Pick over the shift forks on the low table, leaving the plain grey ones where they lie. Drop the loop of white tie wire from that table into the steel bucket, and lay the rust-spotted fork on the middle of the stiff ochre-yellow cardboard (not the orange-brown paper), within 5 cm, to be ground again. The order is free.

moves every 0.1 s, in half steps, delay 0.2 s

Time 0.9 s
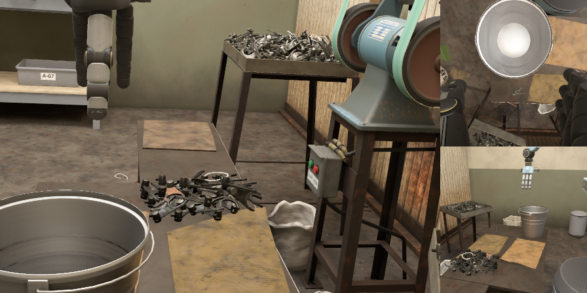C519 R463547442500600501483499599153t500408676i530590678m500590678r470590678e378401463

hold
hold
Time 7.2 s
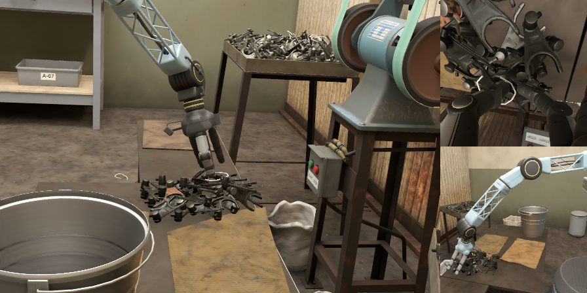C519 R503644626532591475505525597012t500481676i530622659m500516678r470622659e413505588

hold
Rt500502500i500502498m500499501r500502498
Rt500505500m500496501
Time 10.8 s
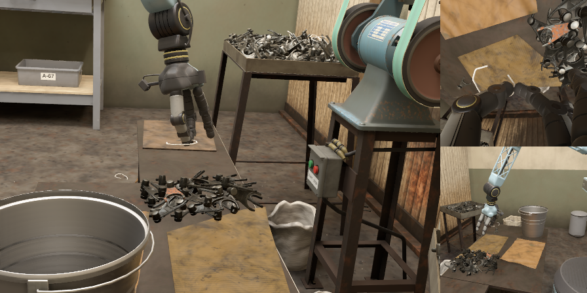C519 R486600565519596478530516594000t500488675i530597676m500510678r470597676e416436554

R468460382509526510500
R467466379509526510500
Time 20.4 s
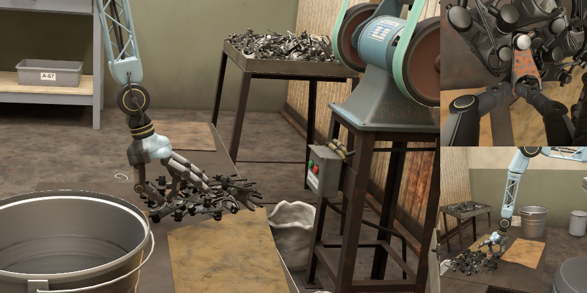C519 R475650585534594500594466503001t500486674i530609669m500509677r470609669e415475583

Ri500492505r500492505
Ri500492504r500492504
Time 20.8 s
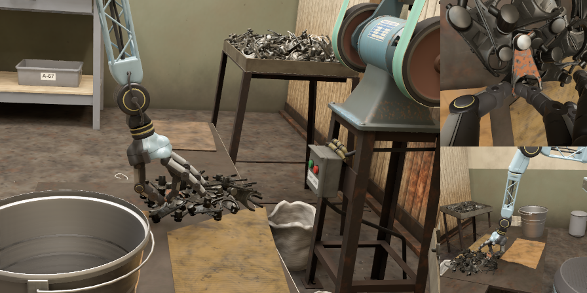C519 R475650585534594500594466503001t500486674i530601674m500509677r470601674e415475583

R502494490i500496502r500496502
R504488480
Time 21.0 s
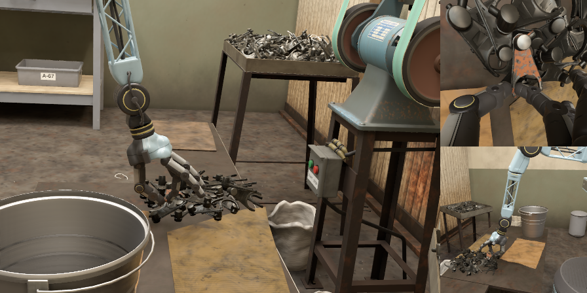C519 R475650585534594500594466503001t500486674i530597675m500509677r470597675e415475582

R507478473
R508466471
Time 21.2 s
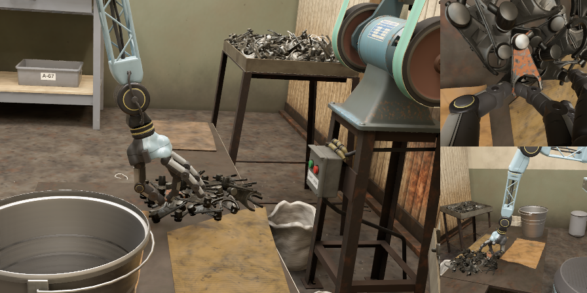C519 R475649583534594500594466503001t500486675i530595676m500509677r470595676e416474581

R508448477
R503438482
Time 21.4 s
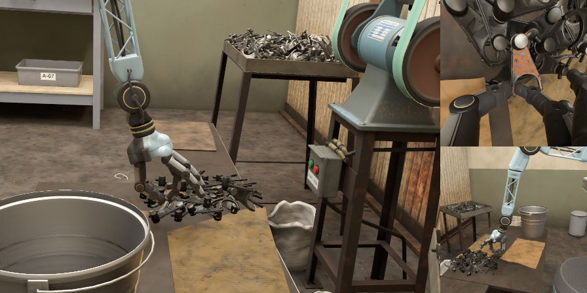C519 R476646580534594500594466503000t500486674i530594677m500509677r470594677e417470578

R504428485
R504430485
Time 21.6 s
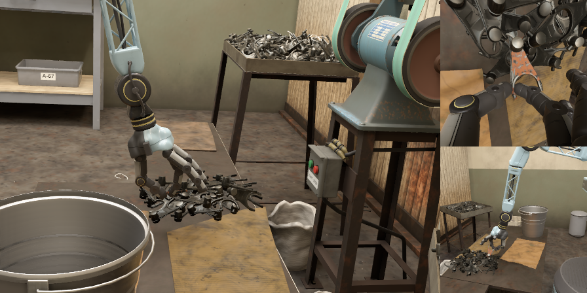C519 R476639577534594500594466503000t500486674i530594677m500509677r470594677e417464576

R502456490
R502484496
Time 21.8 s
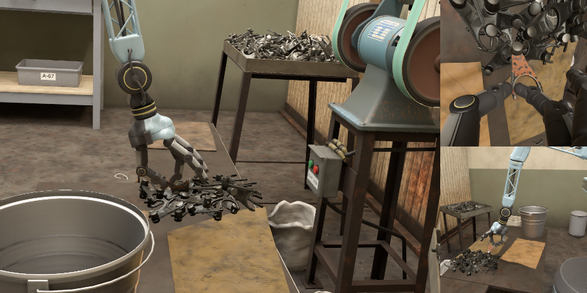C519 R477631576534594500594466503000t500486674i530594677m500509677r470594677e416457573

R500500500
hold
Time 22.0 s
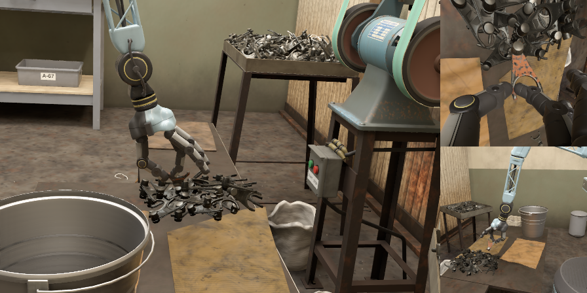C519 R477630575534594500594466503000t500486674i530594677m500509677r470594677e416455573

R502498496
R520498478502500501500
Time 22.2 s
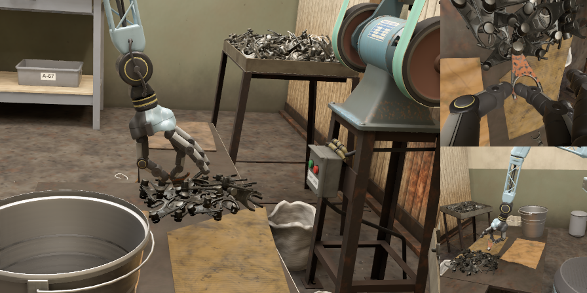C519 R477629575534594500594466503000t500486674i530594677m500509677r470594677e416455573

R542500457501500503500
R557502442501500507500
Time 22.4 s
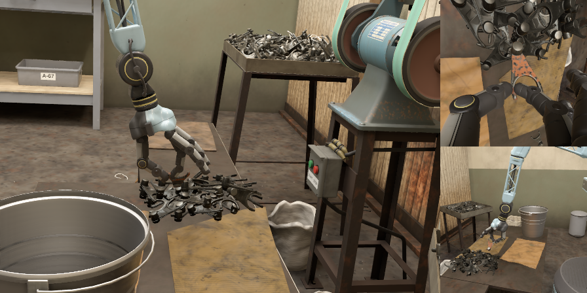C519 R479629574534594500594466503000t500486674i530594677m500509677r470594677e417455571

R564506436501500507500
R570512428501500509500
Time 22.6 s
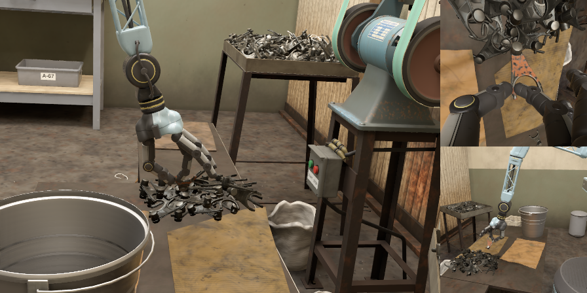C519 R485630568532595500595468502000t500486674i530594677m500509677r470594677e421456563

R572520424501500509500
R573528425501500509500
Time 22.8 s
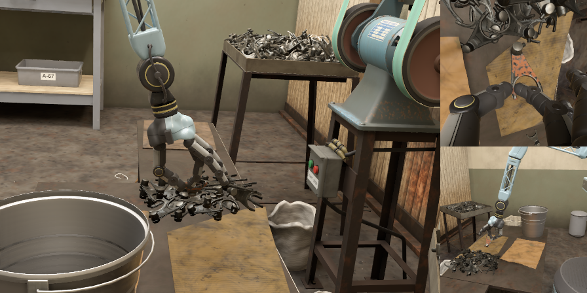C519 R492631560529596500596471503000t500486674i530594677m500509677r470594677e425459555

R568538427502500510500
R559548438501500507500
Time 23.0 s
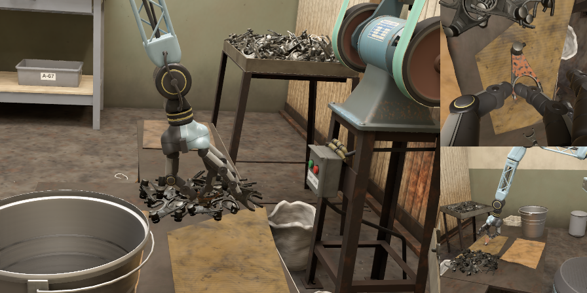C519 R500634552525597500597475503000t500486674i530594677m500509677r470594677e430465546

R547554446501500503500
R530558461
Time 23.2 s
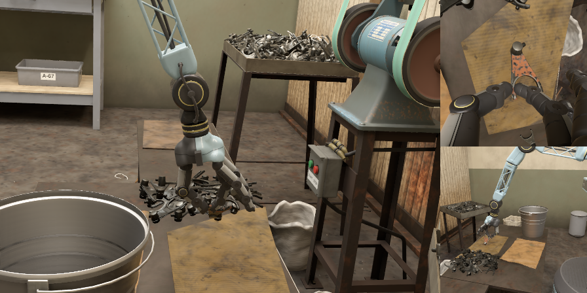C519 R507639544521598501598479502000t500486674i530594677m500509677r470594677e433472538

R518558468
R509554478
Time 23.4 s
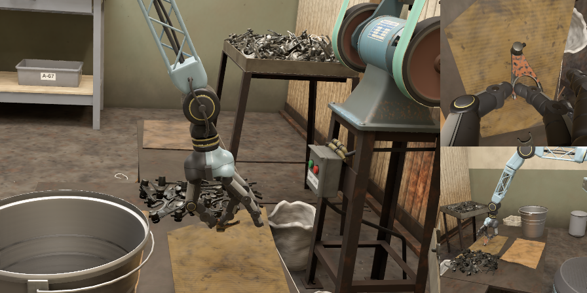C519 R511646540521598501598479502000t500486674i530594677m500509677r470594677e435480533

R505546483
R503538488
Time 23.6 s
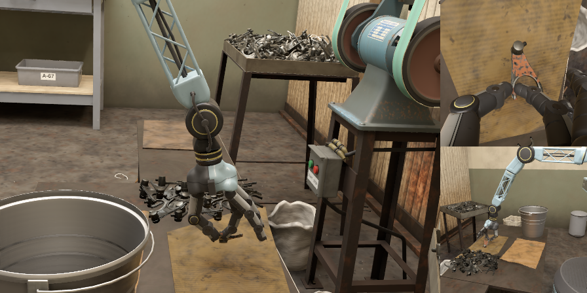C519 R512652537521598501598479502000t500486674i530594677m500509677r470594677e436486531

R501530492500500500500
R500516496
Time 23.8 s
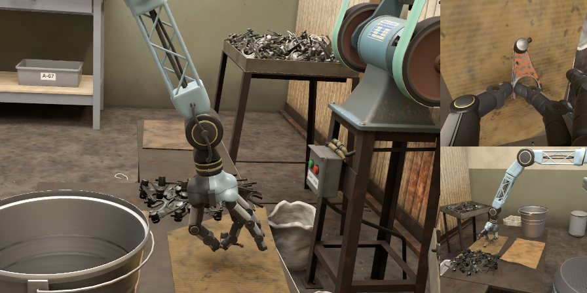C519 R512656536521598501598479502000t500487674i530594677m500509677r470594677e436491530

hold
hold
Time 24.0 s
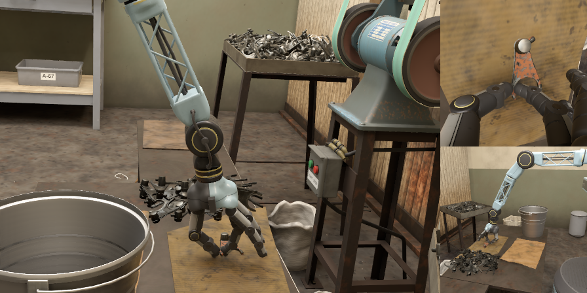C519 R512659535521598501598479502000t500487674i530594677m500509677r470594677e436493529

R500500500t500518492m500471484
Rt500506498m500489496
